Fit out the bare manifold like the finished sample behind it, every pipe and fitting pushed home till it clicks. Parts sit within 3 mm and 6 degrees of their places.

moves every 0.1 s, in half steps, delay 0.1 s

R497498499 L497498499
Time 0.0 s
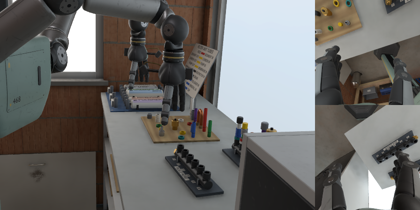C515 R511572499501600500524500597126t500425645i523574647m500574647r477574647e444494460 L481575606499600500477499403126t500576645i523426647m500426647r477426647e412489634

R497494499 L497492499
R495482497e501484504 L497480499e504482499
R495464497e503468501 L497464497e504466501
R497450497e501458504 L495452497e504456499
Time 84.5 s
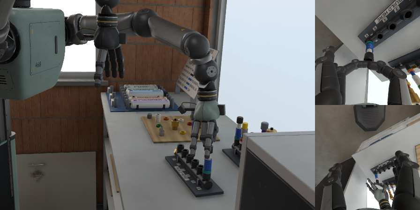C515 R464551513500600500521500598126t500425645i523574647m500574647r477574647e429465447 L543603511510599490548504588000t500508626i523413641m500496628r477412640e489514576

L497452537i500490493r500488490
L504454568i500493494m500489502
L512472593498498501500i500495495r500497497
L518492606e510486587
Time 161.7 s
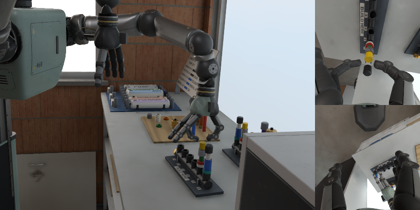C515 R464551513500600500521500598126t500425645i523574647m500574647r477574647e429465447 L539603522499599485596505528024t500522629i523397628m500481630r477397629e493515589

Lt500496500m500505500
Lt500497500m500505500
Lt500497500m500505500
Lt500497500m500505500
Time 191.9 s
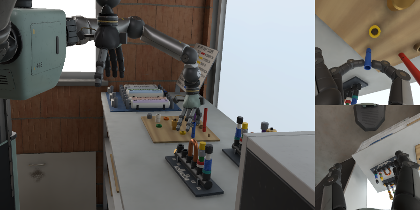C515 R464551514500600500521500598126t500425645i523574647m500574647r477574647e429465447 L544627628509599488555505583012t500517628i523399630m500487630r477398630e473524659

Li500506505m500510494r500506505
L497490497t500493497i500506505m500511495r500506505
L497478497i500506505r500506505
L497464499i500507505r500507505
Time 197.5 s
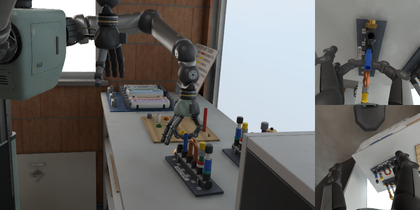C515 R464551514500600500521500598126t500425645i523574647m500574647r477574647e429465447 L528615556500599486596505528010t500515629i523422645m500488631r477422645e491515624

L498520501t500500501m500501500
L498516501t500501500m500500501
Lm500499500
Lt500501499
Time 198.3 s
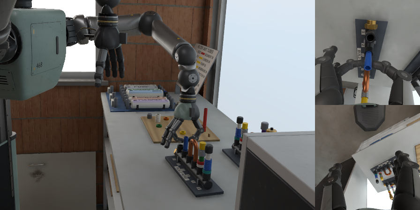C515 R464551514500600500521500598126t500425645i523574647m500574647r477574647e429465447 L528618556500599486596505529020t500520628i523419643m500483630r477419643e491517624

L497482499t500501501i500486492m500498500r500484490
L498474501i500488491r500489492
L496472501t500499500i500492494r500493494
L496476499i500493494r500492493
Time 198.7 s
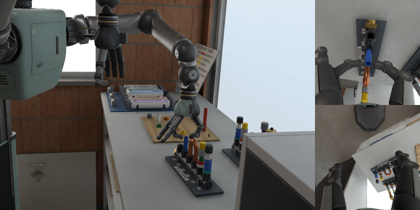C515 R464551514500600500521500598126t500425645i523574647m500574647r477574647e429465447 L528614556500599486596504528024t500522629i523403634m500481630r477405635e491516624

L496484499498500501500t500499500r500494495
hold
Lr500496496
Lr500498498
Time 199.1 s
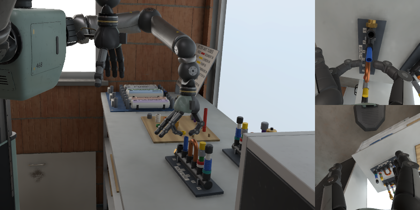C515 R464551514500600500521500598126t500425645i523574647m500574647r477574647e429465447 L528612556499599485596505528023t500521629i523398630m500481630r477399630e490514626

L497498499
Lr500497497
hold
Lt500499500m500501500r500498498
Lt500495500m500505500
hold
Lm500505500
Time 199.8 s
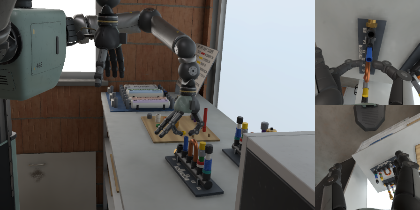C515 R464551514500600500521500598126t500425645i523574647m500574647r477574647e429465447 L528612555499599485596505528016t500518629i523398629m500484630r477400632e490514625

Lt500497500m500505500
Lt500497500m500505500
Lt500497500m500505500
Lt500496500m500505500
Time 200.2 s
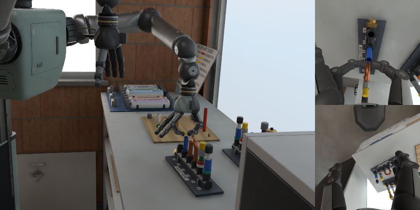C515 R464551514500600500521500598126t500425645i523574647m500574647r477574647e429465447 L528612555499599485596505528008t500515629i523398629m500490630r477400632e490514625

Lt500496500m500505500
Lt500496500m500505500
Lt500495499
Lt500495499
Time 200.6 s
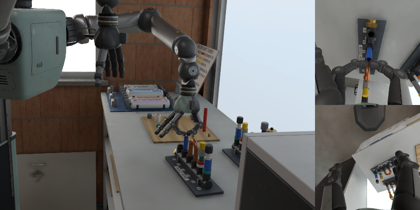C515 R464551514500600500521500598126t500425645i523574647m500574647r477574647e429465447 L528612555499599485596505528000t500511630i523398629m500495631r477400632e490514625

Lt500495500
L497502499501500502500t500499499i500502502m500504498r500499499
L499510498t500499498i500506505r500501501
L499532498t500499498i500506505r500502501
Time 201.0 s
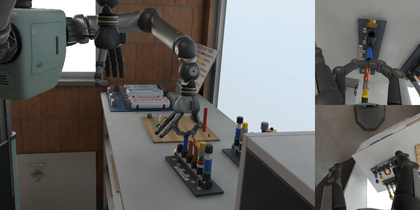C515 R464551514500600500521500598126t500425645i523574647m500574647r477574647e429465447 L528613555498599485596506529000t500509629i523400631m500495631r477401633e491515625

L497548497i500506504m500504498r500502501
L494548500t500491495i500504503m500517490
L494544500t500484491i500506504m500528480r500506504
L496542499503502503500t500479487i500507504m500533473r500507505
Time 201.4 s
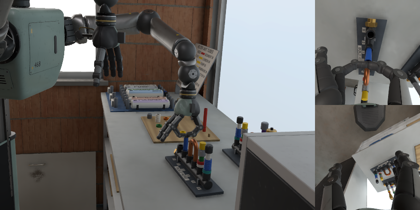C515 R463551514501600500521500598126t500425645i523574647m500574647r477574647e429465447 L528614555500599484596505529000t500508624i523406636m500495626r477404635e491516624

Lt500480489i500507504m500532475
Li500507504r500507504
L494536502t500481489m500532476r500506503e503512495
L494516502t500489495i500499499m500523486r500499500e500498500
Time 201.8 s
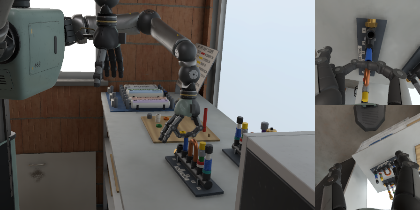C515 R463551514500600500521500598126t500425645i523574647m500574647r477574647e429465447 L528614555499599485596505528000t500507624i523415641m500495626r477413640e491516623

L494494500t500507504i500489493m500499500r500490494
L496480499t500519504i500485490m500481503r500486490
L496466506t500520504m500478503r500489491
L491454530499496498500i500493495r500493494
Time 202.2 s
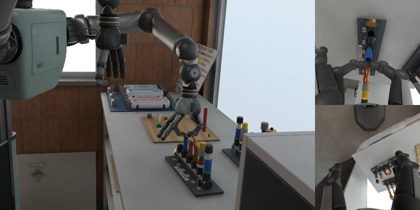C515 R465551513500600500521500598126t500425645i523574647m500574647r477574647e429465447 L529611555498599486596506528020t500520628i523402633m500482629r477401632e491513624

L488454559500490500500i500495496
L488468586498484501500
L490488602500480500500t500502500i500499499
L491504606500474500500e461506580
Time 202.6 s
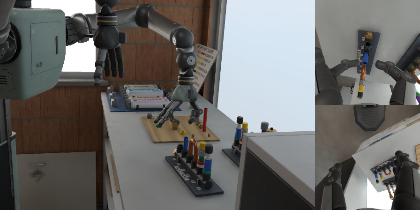C515 R463551514500600500521500598126t500425645i523574647m500574647r477574647e429465447 L526604572500599485592505538036t500528629i523397629m500474630r477398629e484511640

L491512606500470500500e457506575
L488512603500470500500e456516571
L486512606500466500500e452522571
L486514606500464500500e448518566
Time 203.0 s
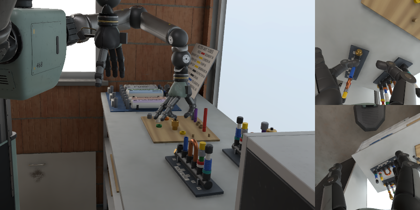C515 R464551514500600500521500598126t500425645i523574647m500574647r477574647e429465447 L525607596504599485580506559037t500528629i523398629m500474630r477398629e473513658

L488514603503464501500
L488512599503464501500
L490512598502464499500
L488514599500462500500
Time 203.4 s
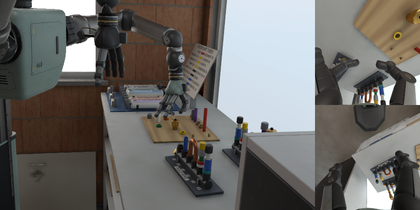C515 R464551514500600500521500598126t500425645i523574647m500574647r477574647e429465447 L523610618507599487561506579037t500528629i523398629m500474630r477398629e461518670

L488512599500462500500
L488512597502464499500
L488512597502464499500
L488512599500464500500
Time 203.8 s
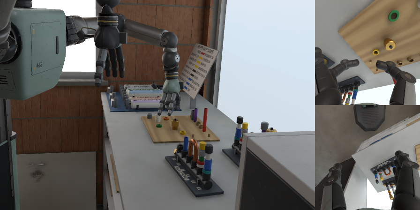C515 R464551514500600500521500598126t500425645i523574647m500574647r477574647e429465447 L521613640511599490537506593037t500528629i523398629m500474630r477398629e449523679

L487512601500464500500
L488514603502464499500
L488514603502466499500
L487518601500470500500
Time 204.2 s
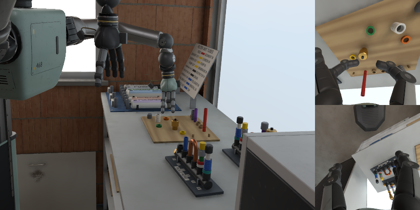C515 R464551514500600500521500598126t500425645i523574647m500574647r477574647e429465447 L519617663513599493510506599037t500528629i523398629m500474630r477398629e440527683

L488522599500472500500
L488530590502476499500
L489538582502480499500
L492544558502488499500
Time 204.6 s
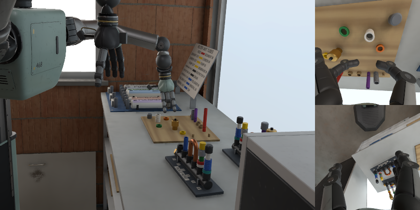C515 R464551514500600500521500598126t500425645i523574647m500574647r477574647e429465447 L517623681514599495494506600037t500528629i523398629m500474630r477398629e437529684

L495542535502494499500
L497532516
L497520503
L497508499
